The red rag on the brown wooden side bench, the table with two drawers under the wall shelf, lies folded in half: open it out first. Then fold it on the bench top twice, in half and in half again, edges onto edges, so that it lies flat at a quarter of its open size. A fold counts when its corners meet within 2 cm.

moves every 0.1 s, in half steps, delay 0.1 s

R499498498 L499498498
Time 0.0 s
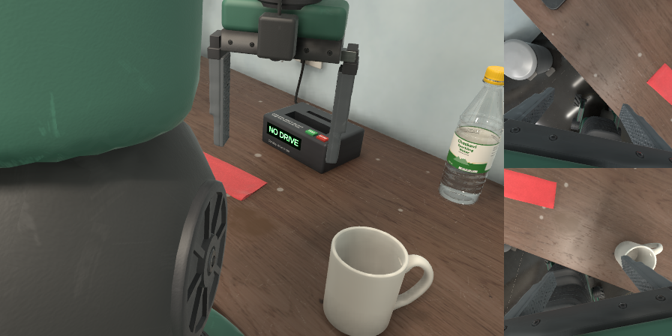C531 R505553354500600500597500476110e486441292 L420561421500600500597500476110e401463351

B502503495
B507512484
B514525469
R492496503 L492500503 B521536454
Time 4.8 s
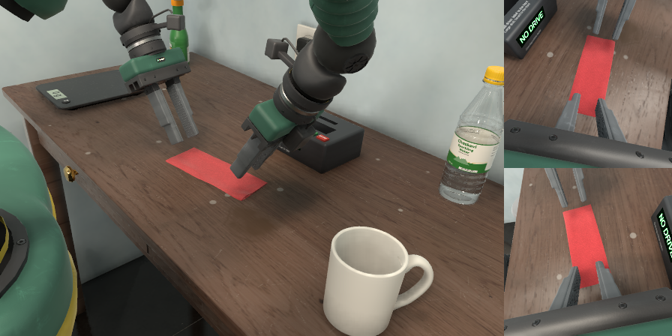C531 R497589402459584535565501576028e501473330 L471589425541584465436500423027e387480423

R498496497502500499500
hold
hold
hold
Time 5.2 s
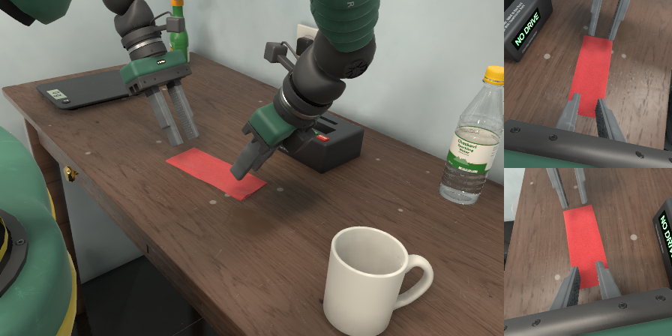C531 R497588402459584535565500576028e502473330 L471588424541584465435500424027e387481424

L497496500
R497494500
hold
hold
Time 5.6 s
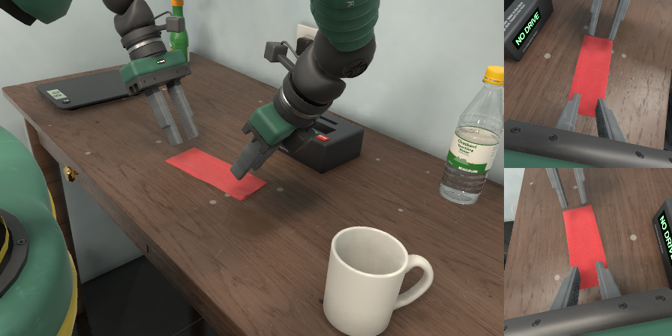C531 R497588402459584535565500576028e501473330 L470588425541584465435500424027e387480423

R499498498
hold
R503502500495500494500 L501500502505500506500
R508506507486500481500 L506506505516500518500
R511510512478500471500 L510510510524498525500
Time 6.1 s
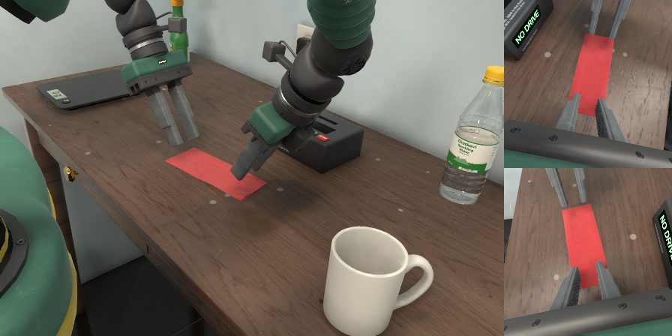C531 R497589403464588531565500576028e498472333 L471589425536588469435500424027e392479421

R514510512476500468500 L512510513528498527500
R514510512476500468500 L514510515529498528500
R515510514476500468500 L514510515527500530500
R515510514476500468500 L512510513527500530500
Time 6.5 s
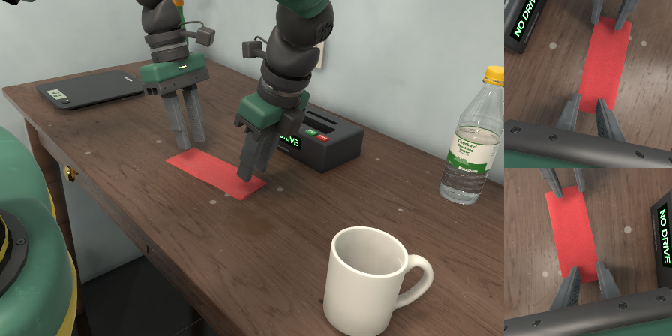C531 R501592406484598515564499576028e485471346 L474592428517598487436501423027e408475410

R514512515478500467500 L512510513529498528500
R510508510482500473500 L509508508522498523500
R505502504491500484500 L502502503512500513500
hold
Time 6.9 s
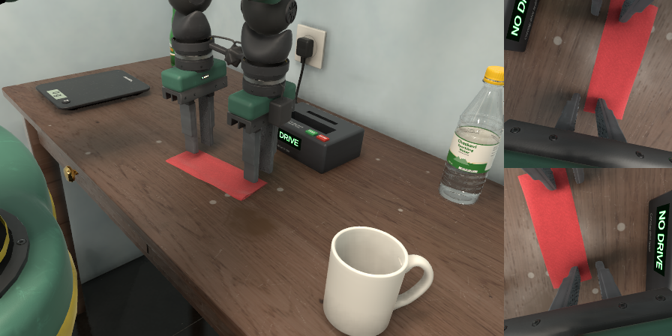C531 R503594408501600503564497577028e474474355 L476594430502600502436502423027e420477401

hold
hold
hold
L500498500
R498504497500502500500 L500506500
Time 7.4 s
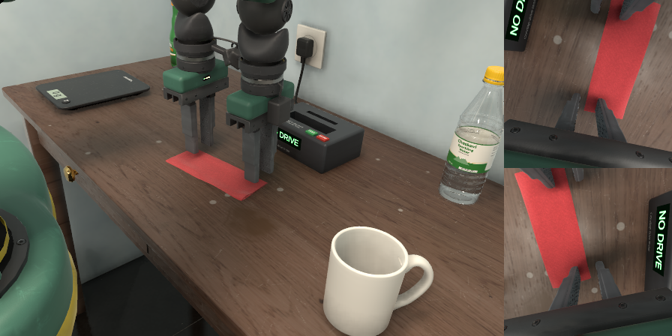C531 R503594408502600502564497577028e473474355 L476594431502600502436503423027e420477401

R498512497 L499512498500502500500
R498512497 L500512497
R499506498 L499506498
L499504498
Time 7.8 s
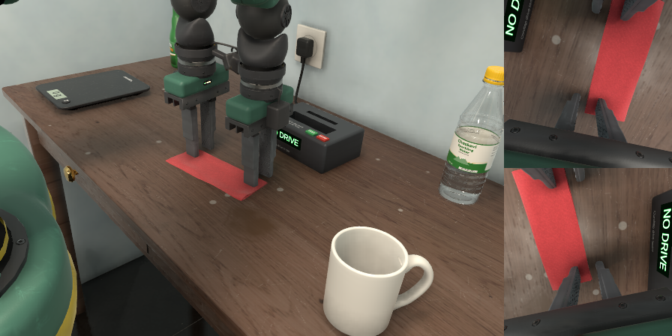C531 R503596408502600502565497576028e474475355 L476596431502600502435503424027e421478402

hold
R499502498
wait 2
R498502497500500500493 L496504495502500499493
R495502494500500500486 L494504492502500499486
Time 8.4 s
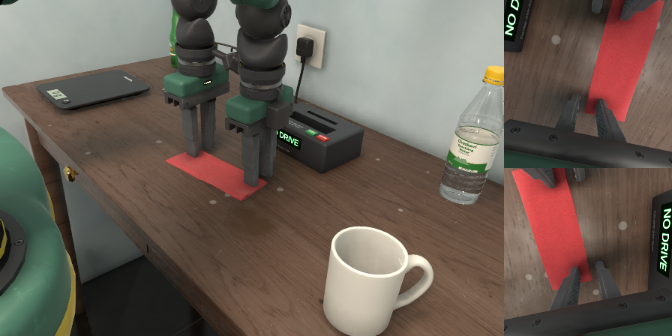C531 R503596408502600502565497576027e474475355 L476596431501600502435503424026e421478401

R494502492 L494504492
R495502494501502502493 L494504495499500498493
R494502492500502500493 L492504493499500498493
R494502492500500500500 L492504493500500500495
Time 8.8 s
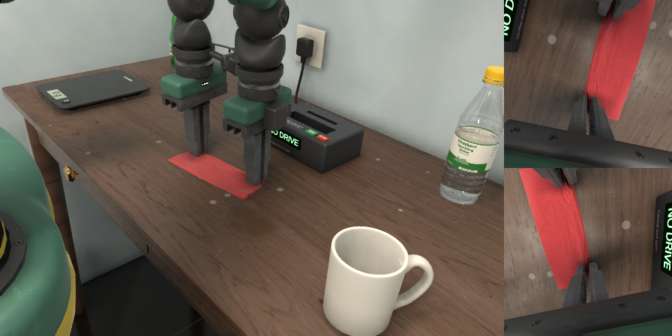C531 R502596406502600502565497576003e473474355 L475596429502600502435503424003e420477401

R494502492500500500495 L492504493
R495502494 L494504495
R495502494 L494504495
R495500494 L494500495
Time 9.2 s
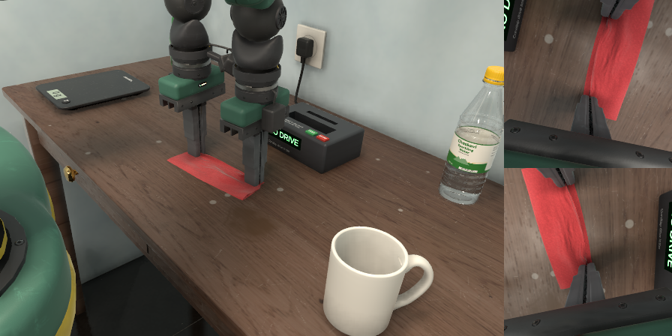C531 R501596405502600503565497576001e473473355 L474596428502600503435504424002e420476400

R494488492 L491486492500500500500
R492472489502500499500 L490470490
R485458484 L485456484502500499500
R482454479 L482454479
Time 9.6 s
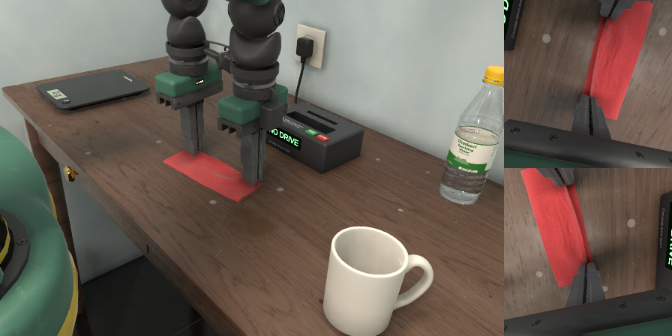C531 R500593404503600503565496576001e471468351 L473593427502600503435504424002e417471398

R488468484 L485470484
R495488494
hold
hold
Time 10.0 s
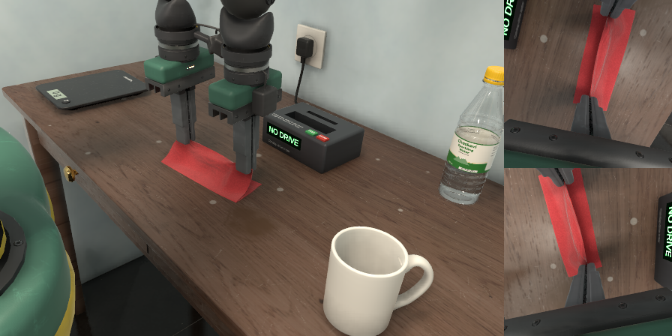C531 R498588401503600503565496576001e470465349 L471588424503600503435504424002e415468397

hold
hold
Le492506516
Le481512532
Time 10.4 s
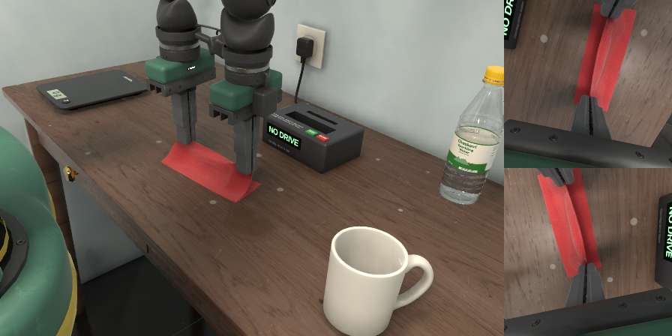C531 R498588402503600503565496576001e470465349 L471588424503600503435504424002e415468398

Le474516542
Le472518546
Le470522547
Le470528547
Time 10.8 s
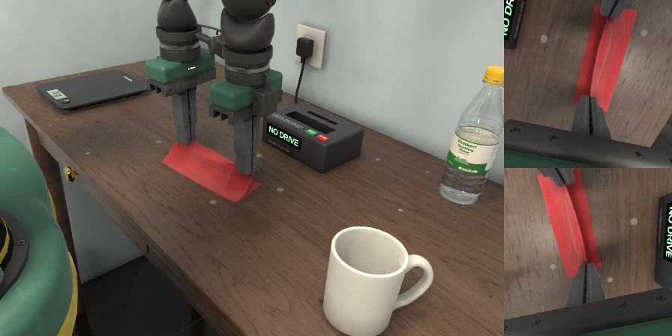C531 R498588402503600503565496576001e470465349 L471588424502600503435504424002e409472407

Le472530543
Re522502493 L499496498
Re542504483
Re552506479
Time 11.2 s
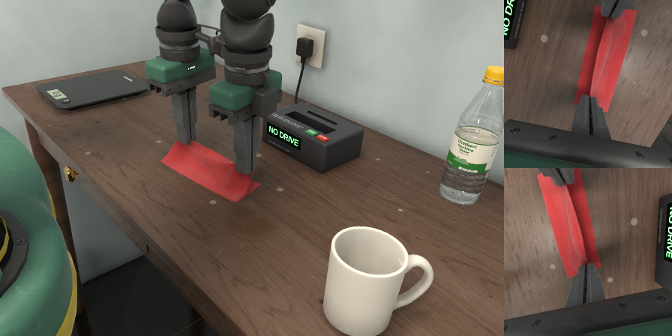C531 R497588402503600503565496576001e474465348 L471588424503600503435504424002e405475412

Re553508478
Re553512478
Re555516476
Re555520476
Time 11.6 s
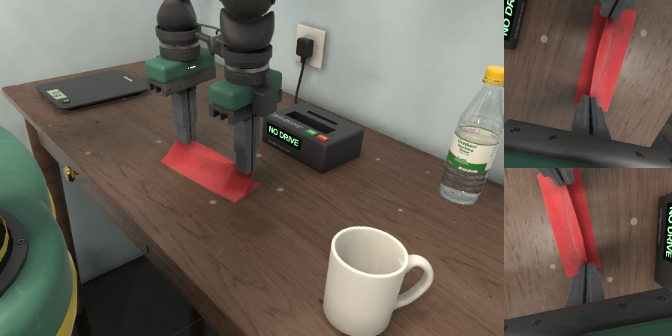C531 R498588402503600503565496576001e484467342 L471588424503600503435504424002e405475412

Re556524475
Re556530475
R488490484505500496500e533504470 L488490487505500496500
R470478463511500492500 L471478464511500492500
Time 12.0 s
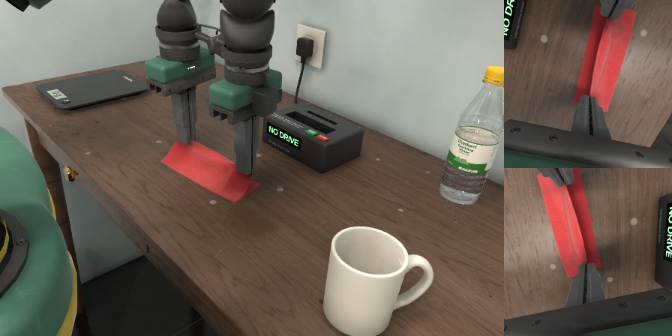C531 R498588401503600503565496576001e494470336 L471588424503600504435505424002e404473411

R454480445518498484500 L452480446519500486500
R445496434522500479500 L442496436523500480500
R449514438520500483500 L447514440520500483500e510446423
R458526451514500489500e423474520 L458528451513500488500
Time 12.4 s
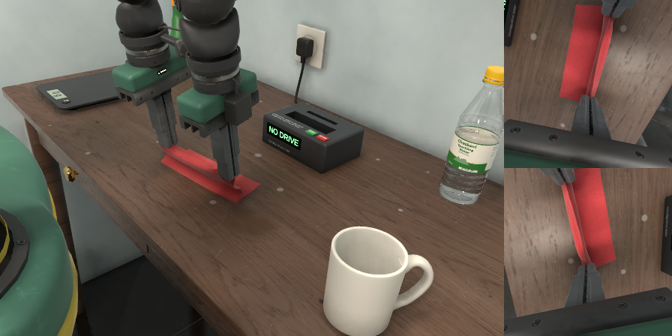C531 R488587390515597517563477574001e478456333 L461586413515597517437523426002e402458396

R468534464508500494500e444496532 L470536463508500494500
R476536471e470510533 L476536471503500498500
R482530479500502497522 L482530479502498499522
R490516487 L490514487
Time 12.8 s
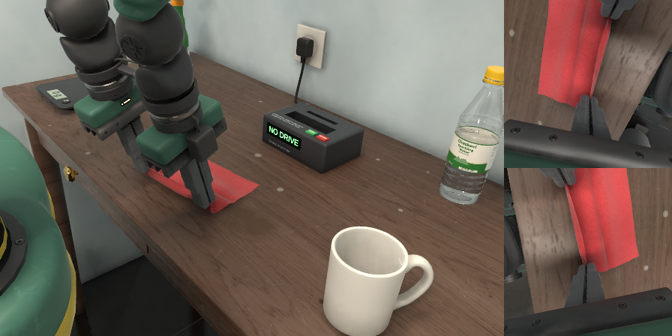C531 R482594383518596522562471573001e470456339 L455594406519596522437529428002e409458388

R496500495502500499500 L496498495
R498492497 L496492498
R499488496500500500500 L496488498
R500482493492500503500e487488490 L495482496496500505500
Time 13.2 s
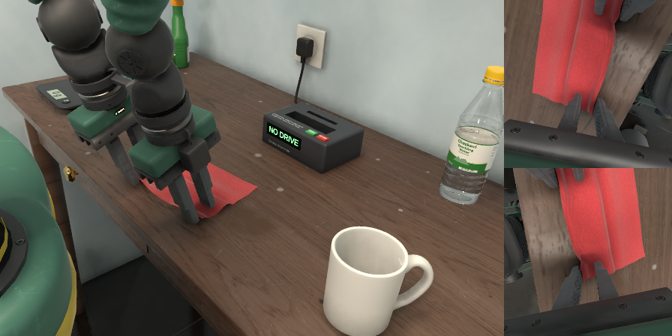C531 R481594382519596522562471573023e470456338 L454594405519596522438529427024e409457387

R496476495490500507500e497488482 L495478496492500509500e479492508
R493474500490500510500e524492475 L495476494487500510500e471496524
R502482506485500514522e562510476 L504480502484500512522e470512553
R518496521477500520500 L521494522477500520500e480544587
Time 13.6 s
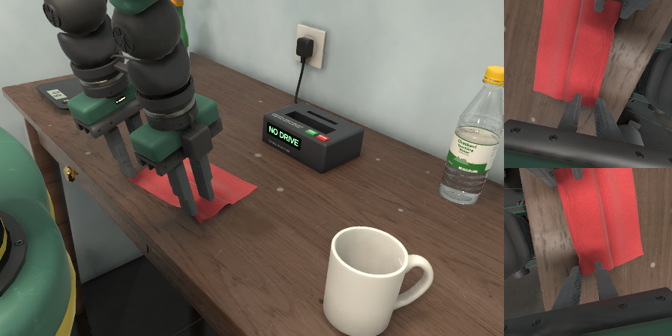C531 R481590381514598516564479574023e475455333 L453590404513598516437521425024e404457392

R527510532477500522500 L531510534476500521500
R524524532482500519500 L526526531479502516500
R513530518488498511500 L512530516488502507500
R499528498 L499528498
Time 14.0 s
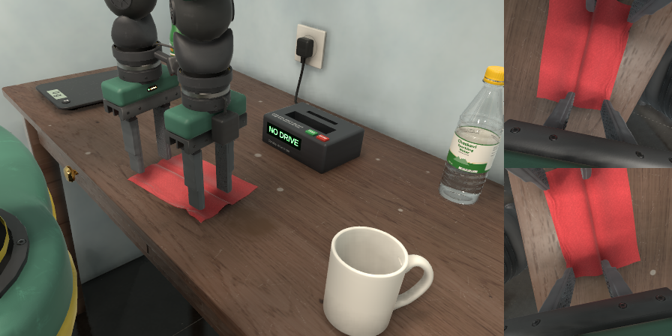C531 R486594388500600501565499576045e491467336 L459593410500600501435501424046e404469407

R493520490 L493520490500500500500
R494508492 L494508492
R494496492 L492494493
R488478487 L488476487
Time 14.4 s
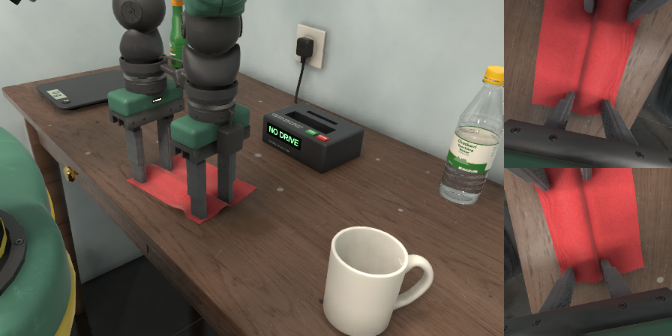C531 R485596387500600500565500576045e491468337 L458596409500600500435500424045e406470408

R479468476500500500490 L479466476500500500490
R468472461 L468472464
R470484463 L469486466
R483494480 L483494480
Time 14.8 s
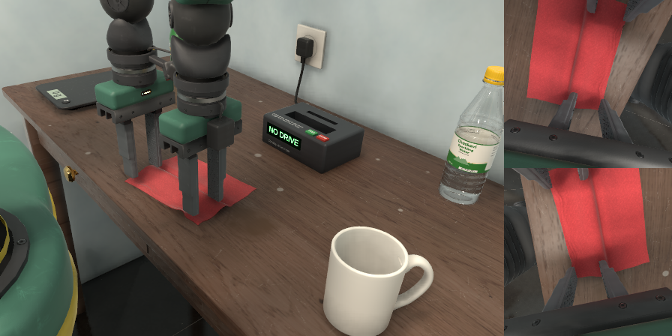C531 R480592381500600500565500576035e487461333 L453592404500600500435500424036e402463403

hold
hold
hold
hold
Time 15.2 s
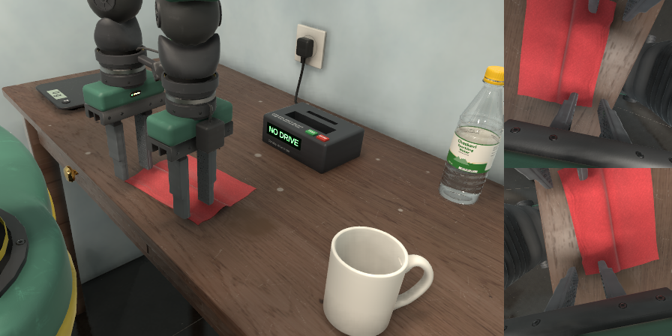C531 R479592380500600500565500576035e487461333 L452592403500600500435500424036e402463403

hold
hold
R495512496505500496492 L497512492505498496492
R491524494510500493500 L495524486510498493500
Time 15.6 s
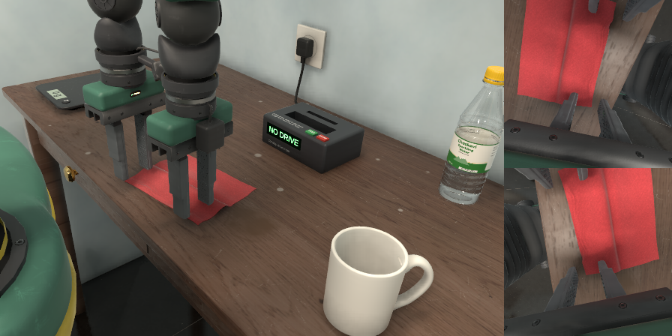C531 R479592380500600500565500576035e486461333 L452592403500600500435500424035e403463402

R492524493 L495524486
R496518495503500498493 L498518494503500498493
R501510502 L501510502
R504504505500500500493 L504502505500500500493
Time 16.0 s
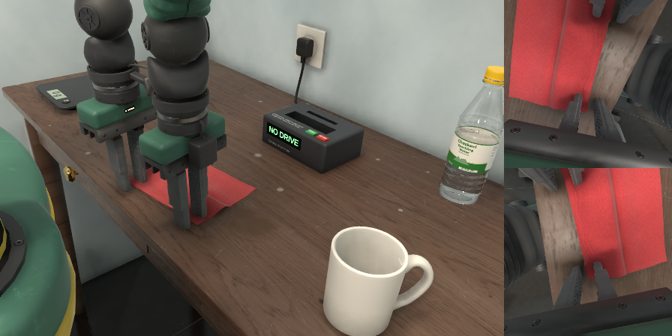C531 R478597379503600504565495576021e483461337 L452597401503600504436505424021e406463400

R506504508 L506502508
R507504510500500500493 L509502508500500500493
R509504508500500500493 L509502508500500500493
R506504505 L505502506
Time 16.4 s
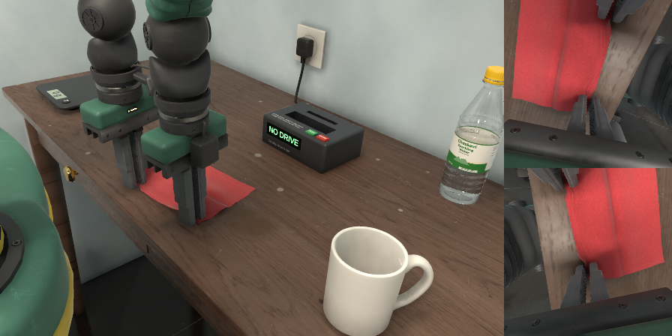C531 R479597380503600504565495576003e484462337 L453597402503600504436505424005e406464401

R506504505500500500495 L503502508
hold
R504504505 L504502505
R504500505 L504498505
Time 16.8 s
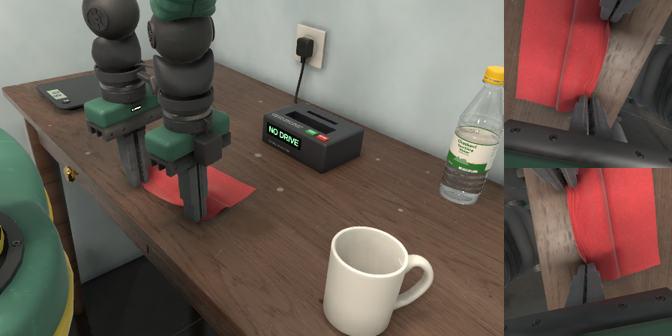C531 R479597381503600504564495576001e485463337 L453597403503600504436505424006e406465401

R506484505495500504500 L505482506495500504500
R509466508492500506500 L504464509492500506500
R511450514 L510450513494500505495
R513448518 L513448518
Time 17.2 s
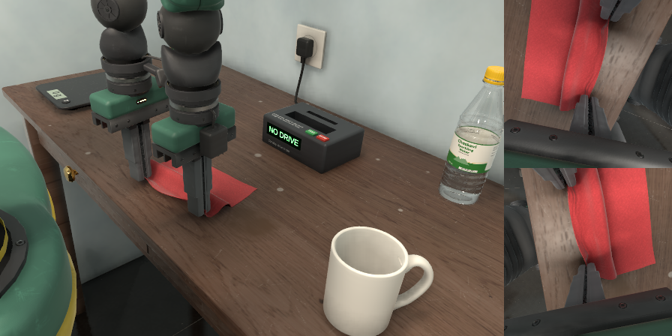C531 R481592383501600500565499576001e487462333 L455592405500600501436501424004e403464404

R510464513 L510466513
R502486503498500501500 L504486505
R500498500 L500498500
hold
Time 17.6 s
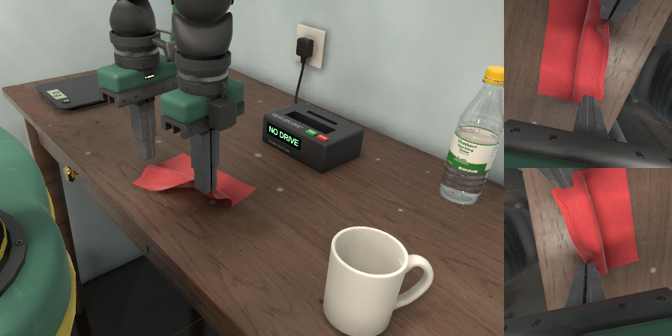C531 R483587385500600500565500576001e488461332 L457586407500600500436500424000e401463404

hold
L498498497500498500528
L496502488503490498500
L496508478505480496500
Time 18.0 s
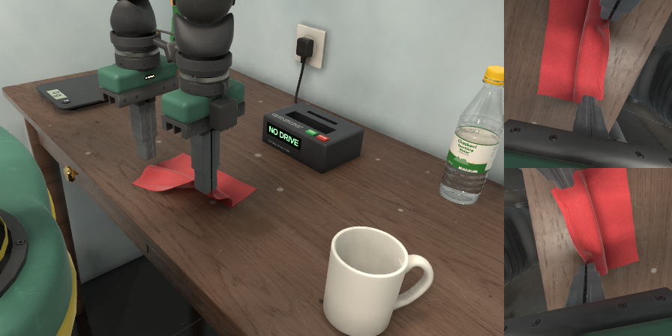C531 R483587385500600500565500576001e488461332 L457587407500600500437500423013e401463403

L494516472505474496500
L494524472505474496500
L496526478505480496500
L496524485503486498500
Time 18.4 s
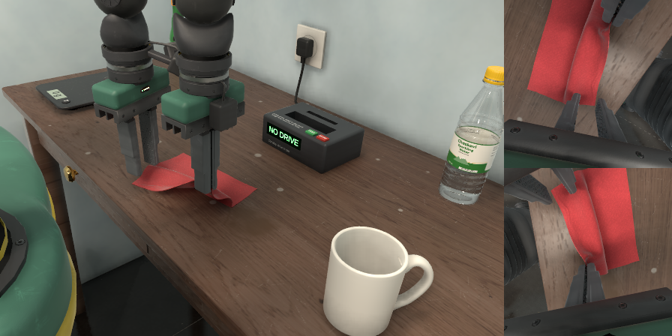C531 R483587385500600500565500576001e488461332 L456591401502600504451505413028e406462397

L497514492
L498504497
hold
hold
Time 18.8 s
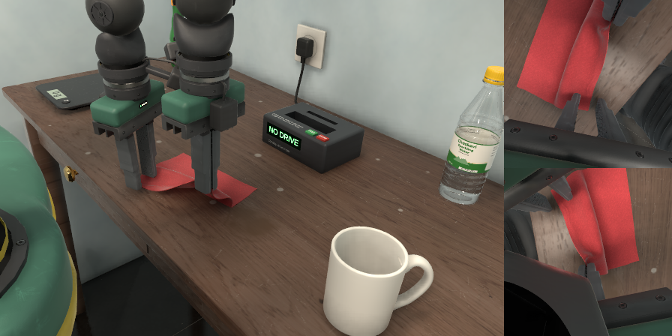C531 R483587385500600500565500576001e488461332 L456594400503600505455506411028e408462397

L499502498
L498510497
L498516497
L497516500
L500512500
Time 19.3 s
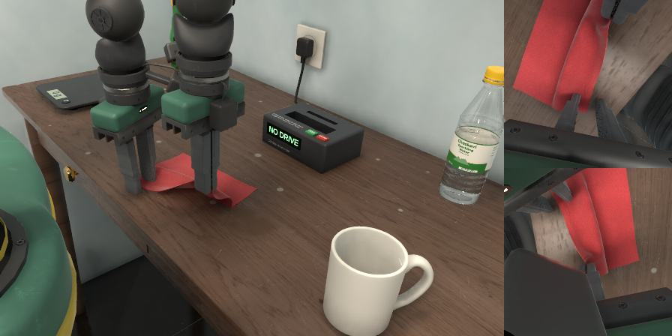C531 R483587385500600500565500576001e488461332 L455597400503600505455506411028e410463397

L500510500
L500506500
hold
L500504500
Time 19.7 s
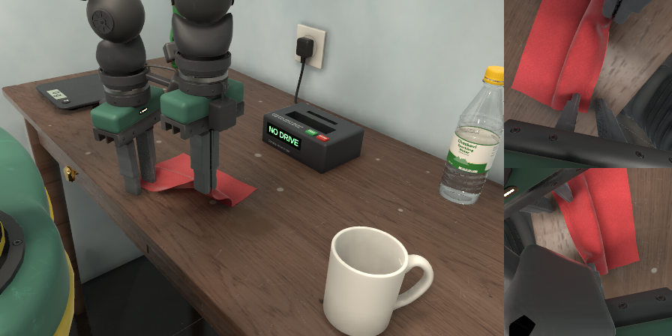C531 R483587385500600500565500576001e488461332 L455597400502600505455505411028e410464397

hold
hold
L500504503502500499493
L502504506502500499486
L503504508
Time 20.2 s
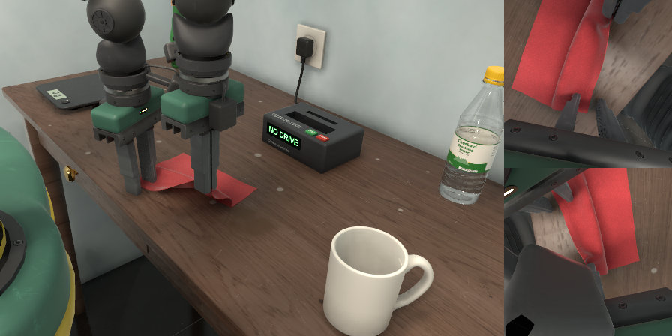C531 R483587385500600500565500576001e488461332 L455597400502600505455505411015e410464398

L503502510502500499492
L504502512502500499493
L502502509500500500495
L502502506
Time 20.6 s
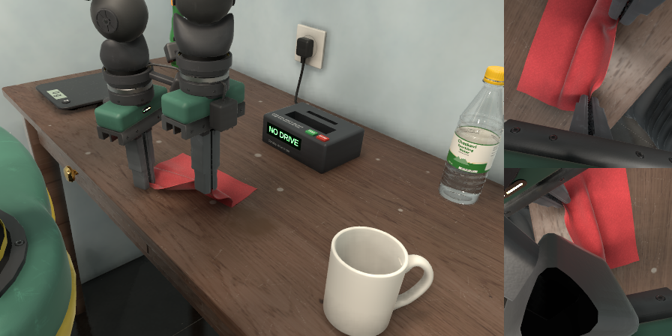C531 R483587385500600500565500576001e488461332 L456597402503600505455506411002e410464398

L502502506
hold
L500500503
L498490504500506500500
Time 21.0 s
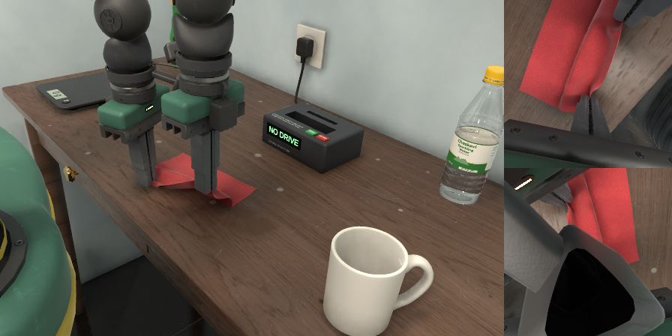C531 R483587385500600500565500576001e488461332 L457597403503600505455506411002e410465399

L498476507498512501500
L499466508497518502500
L497462510495520504500
L498462514495524504500
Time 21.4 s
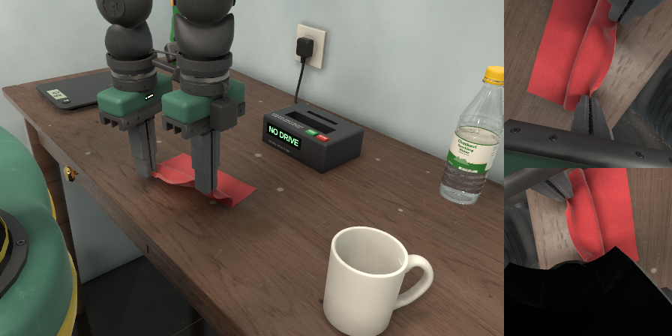C531 R483587385500600500565500576001e488461332 L457591405501600503445503417002e405463401

L496466515495524504500
L498480511497516502500
L498492504
hold
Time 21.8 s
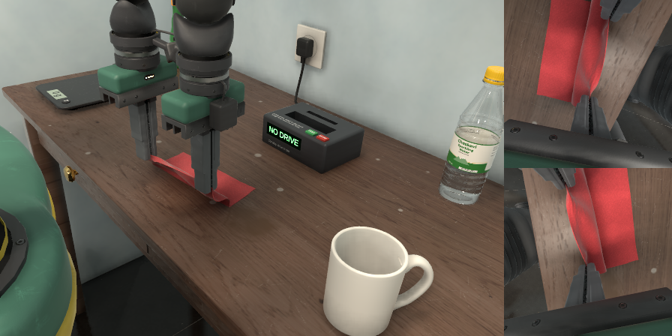C531 R483587385500600500565500576001e488461332 L457587407500600500436500424002e401463403

hold
R516484521489500508500 L513488520489500508500
R530476543479498518500 L528478544478498517500
R539488556472498523500 L537490557471498522500
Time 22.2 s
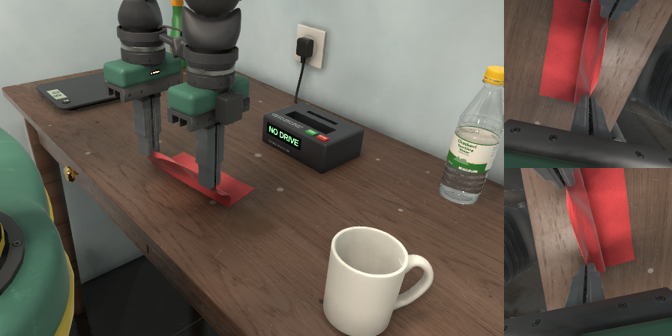C531 R486584389494600492564510576001e492467334 L459584411494600493436491424002e402468408

R542508556472500523500 L541508554472500523500
R538528547476500521500 L538528547474500522500
R532540536479500518500 L532540539477500520500
R524542525486500511500 L520544527487500512500
